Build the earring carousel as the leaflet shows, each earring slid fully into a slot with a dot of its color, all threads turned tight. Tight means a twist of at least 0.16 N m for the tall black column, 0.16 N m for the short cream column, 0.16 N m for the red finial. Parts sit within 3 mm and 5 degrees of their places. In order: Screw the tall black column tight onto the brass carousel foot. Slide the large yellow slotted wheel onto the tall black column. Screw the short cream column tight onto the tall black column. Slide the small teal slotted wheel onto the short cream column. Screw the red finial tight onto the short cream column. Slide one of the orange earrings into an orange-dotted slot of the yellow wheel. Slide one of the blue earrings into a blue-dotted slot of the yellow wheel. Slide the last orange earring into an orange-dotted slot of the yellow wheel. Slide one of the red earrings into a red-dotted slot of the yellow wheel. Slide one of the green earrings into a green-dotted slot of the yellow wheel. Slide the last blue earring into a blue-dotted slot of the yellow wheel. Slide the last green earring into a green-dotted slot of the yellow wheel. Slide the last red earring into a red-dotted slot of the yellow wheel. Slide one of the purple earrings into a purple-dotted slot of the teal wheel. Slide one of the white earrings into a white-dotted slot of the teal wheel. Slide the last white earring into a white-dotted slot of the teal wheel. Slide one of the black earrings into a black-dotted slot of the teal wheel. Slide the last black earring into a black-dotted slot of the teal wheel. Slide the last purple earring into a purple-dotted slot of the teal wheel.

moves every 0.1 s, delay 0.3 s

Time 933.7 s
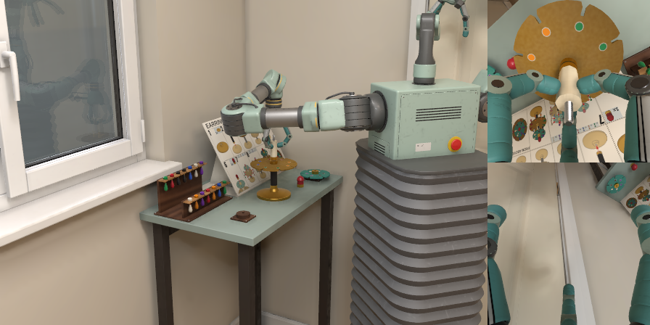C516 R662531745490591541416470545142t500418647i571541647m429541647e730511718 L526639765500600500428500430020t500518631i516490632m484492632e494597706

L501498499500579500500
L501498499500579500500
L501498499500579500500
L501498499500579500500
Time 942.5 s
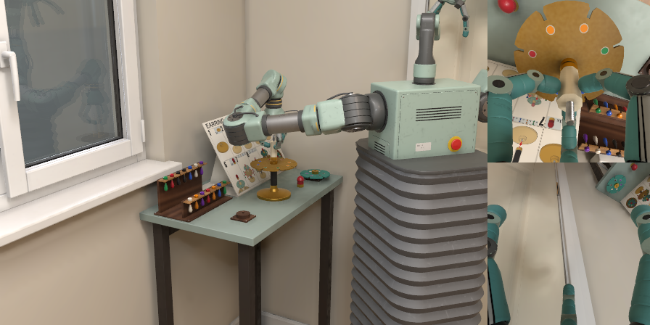C516 R662531745490591541416470545142t500418647i571541647m429541647e730511718 L526639766500600500518500402021t500520632i515491632m484491632e495605708

L501498499500578500500t500490495i488508492m513507492
L501498499500579500500t500489493i487509490m514508490
L501498500500579500500t500488493i486510490m515509490
L501498500500579500500
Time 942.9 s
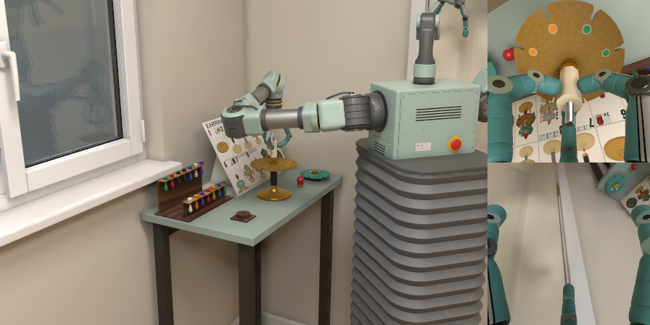C516 R662531745490591541416470545142t500418647i571541647m429541647e730510718 L526639765500600500440500420020t500519632i515491632m484491632e494599706

L501498500500579500500
L500498500500579500500
L501498500500579500500
L501498500500579500500
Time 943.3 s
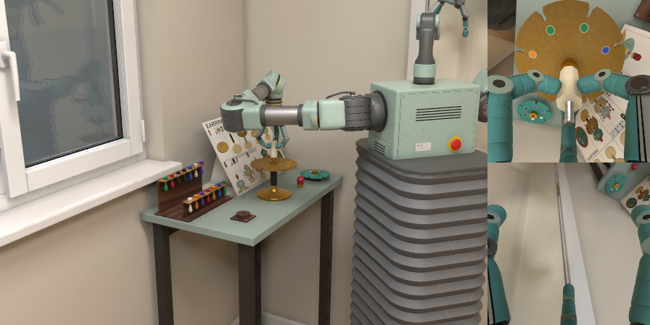C516 R662531745490591541416470545142t500418647i571541647m429541647e730510718 L526639765500600500400500493020t500519632i515491632m485491632e494594705

L501498500501579500500
L501498500501579500500
L501498500501580500500
L501498500500580500500
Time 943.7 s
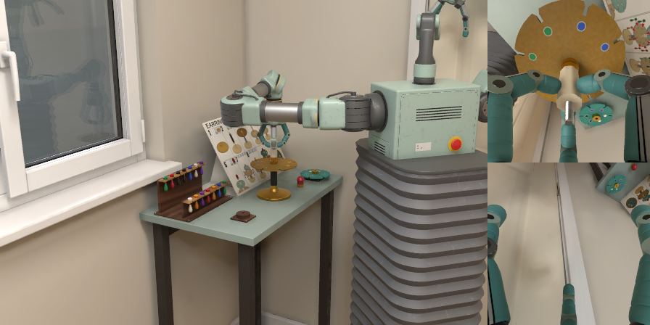C516 R662531745490591541416470545142t500418647i571541647m429541647e730510718 L526639765500600499429501571020t500518632i515491632m485491632e493590704

L501498500500579500500
L501499500500579500500
L502499500501579500500
L502499500501579500500
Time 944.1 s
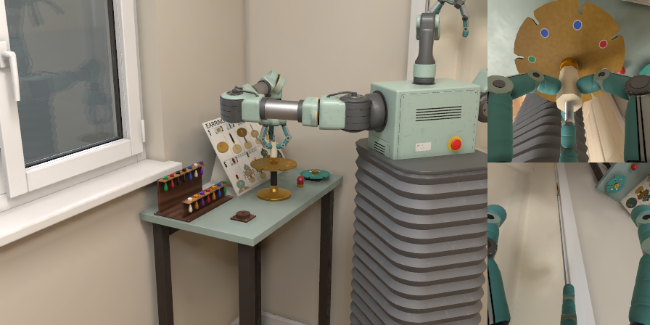C516 R662531745490591541416470545142t500418647i571541647m429541647e730510718 L526639765500600500508500600020t500518632i515491632m485491632e493587704

L502499500500579500500
L502499499500579500500t500489493i486511489m514510489
L502499499500580500500
L502499499500580500500
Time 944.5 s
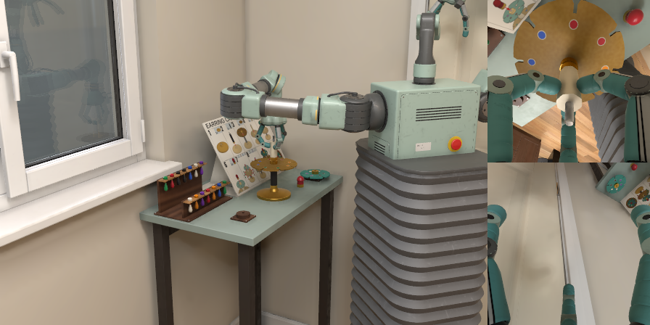C516 R662531745490591541416470545142t500418647i571541647m429541647e730510718 L526639765500600500581500559020t500518632i515491632m484491632e493584703

L502499499500579500500
L502499499500579500500
L501499499500576500500
L501498499500560500500
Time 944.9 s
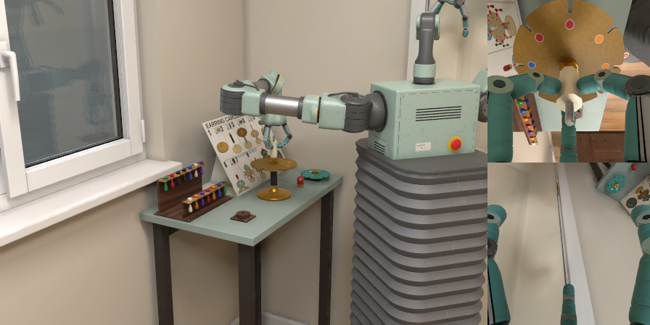C516 R662531745490591541416470545142t500418647i571541647m429541647e730510718 L526639765500600500597500476020t500519632i515491632m484491632e493582703

L501498499500541500500
L501498499500525500500
L501498499501518500500t500492495i491508492m510508492
L501498499501516500500i491508493m510508493
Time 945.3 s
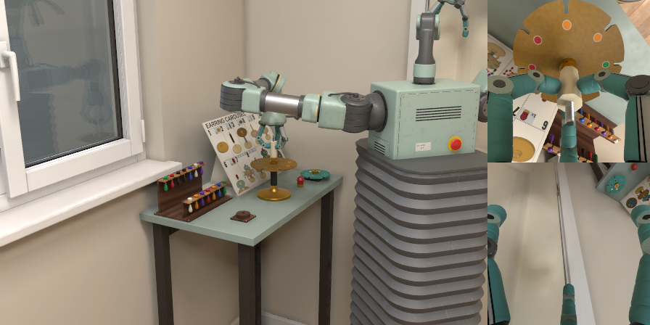C516 R662531745490591541416470545142t500418647i571541647m429541647e730510718 L526639765500600500553500415020t500519632i515491632m484491632e494580703

L501498499500515500500
L501498499500515500500
L501498499500515500500
L502499499500516500500e502491502
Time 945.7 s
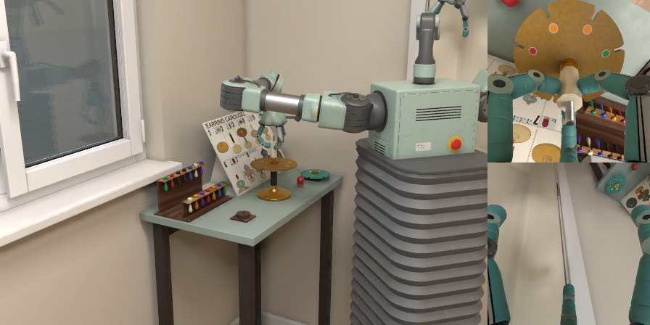C516 R662531745490591541416470545142t500418647i571541647m429541647e730510718 L526639766500600500534500406020t500519632i515491632m484491632e494579703

L502499499500516500500e504476501
L501498499500512500500e505472501
Li491508492
Lt500491495i490509492m511508492
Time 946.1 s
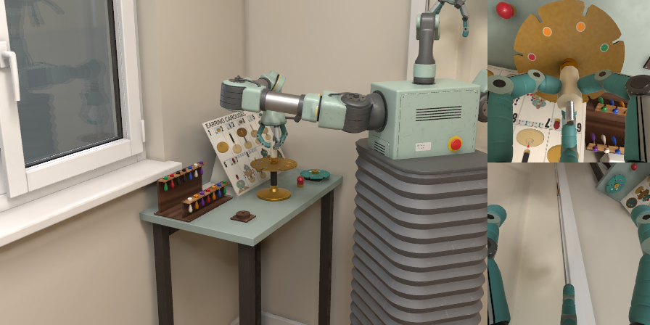C516 R662531745490591541416470545142t500418647i571541647m429541647e730511718 L526639766500600500517500401020t500519632i515491632m484491632e494577703

Li491508492m510507492
Li491508493m510507493
hold
Lt500492496
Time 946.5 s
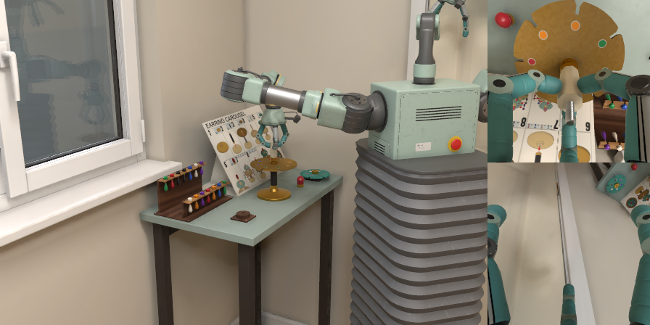C516 R662531745490591541416470545142t500418647i571541647m429541647e730510718 L526639766501600500509500400020t500519632i515492632m484491632e495572703

Li492507494m509507494
Lt500497498i496504497m504503497
L501498499500499500500t500501500i500499500m500499500
L501499498500482500500t500502500i501499500m499499500
L500499498500459500500t500503500i502499500m498499500
L500499498500437500500t500504500i503498500m497499500
L500499499500425500500i503498500m496499500
